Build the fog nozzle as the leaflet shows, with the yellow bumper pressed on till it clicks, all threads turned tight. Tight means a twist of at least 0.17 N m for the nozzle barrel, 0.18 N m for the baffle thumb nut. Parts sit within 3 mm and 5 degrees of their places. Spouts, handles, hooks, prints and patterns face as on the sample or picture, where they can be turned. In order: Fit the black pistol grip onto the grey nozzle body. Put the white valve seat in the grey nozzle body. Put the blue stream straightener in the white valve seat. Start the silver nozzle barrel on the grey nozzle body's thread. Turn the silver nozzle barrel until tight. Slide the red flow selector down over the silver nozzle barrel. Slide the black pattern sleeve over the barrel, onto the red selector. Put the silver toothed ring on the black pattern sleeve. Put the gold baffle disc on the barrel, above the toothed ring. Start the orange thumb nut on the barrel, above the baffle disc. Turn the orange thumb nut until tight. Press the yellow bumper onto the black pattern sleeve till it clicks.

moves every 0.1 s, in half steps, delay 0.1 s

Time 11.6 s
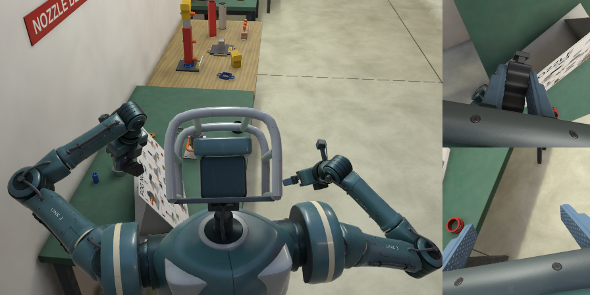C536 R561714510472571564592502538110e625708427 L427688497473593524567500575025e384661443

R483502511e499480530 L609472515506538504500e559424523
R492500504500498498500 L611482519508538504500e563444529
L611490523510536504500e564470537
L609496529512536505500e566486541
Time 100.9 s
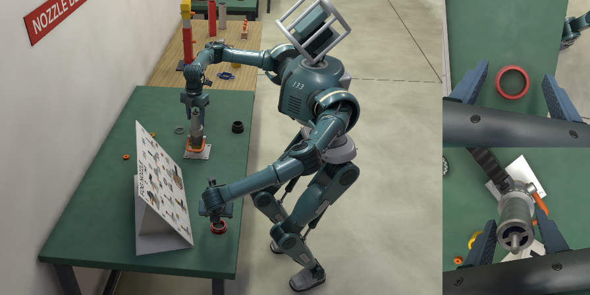C536 R471729619501600500587499451050e489686691 L495757509505585553600500491071e560687499

R500500500500500500460
R500500500500500500460
R500500500498500500461
R500500500500508500500
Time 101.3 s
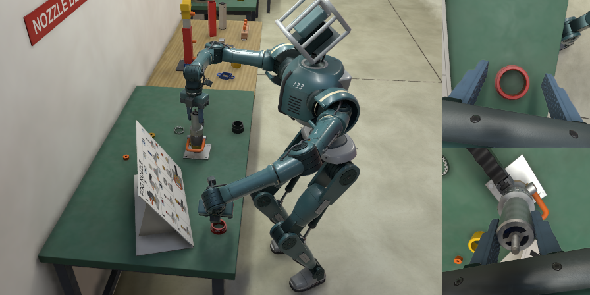C536 R471729619501600500587499451039e489686691 L495757509505585553600500491071e560687499

R500500500500544500500
R500500500500582502500
R502500500500600502500
R502500500500606502500
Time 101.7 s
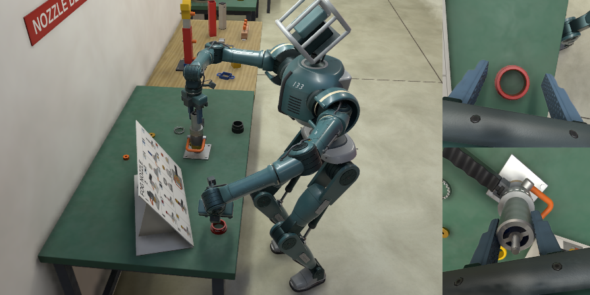C536 R470729619501600500563499422039e489686691 L495757509505585553600500491071e560687499

R502500500500608504500e502490504
R502500498500606504500
R502500498500606504500
R502500498500606504500
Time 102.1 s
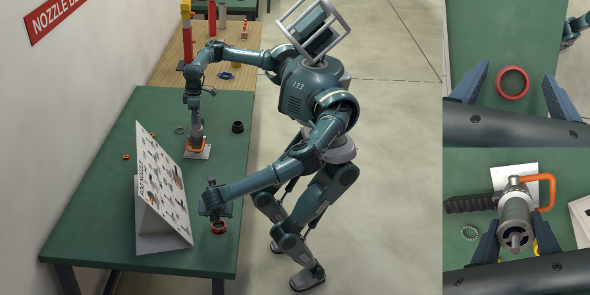C536 R470729620501600499491499400039e490685692 L495757509505585553600500491071e560687499

R502500498500608504500
R502500496500606504500
R502500496500606502500e500490496
R500500496500606502500
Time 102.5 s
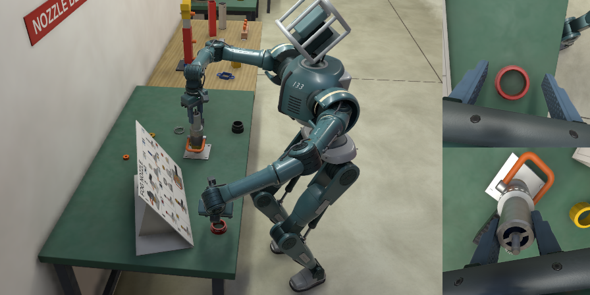C536 R470729620500600499425500434039e490684692 L495757509505585553600500491071e560687499

R500500496500606502500
R500500494500606504500
R500500494500606504500
R498500494500608504500
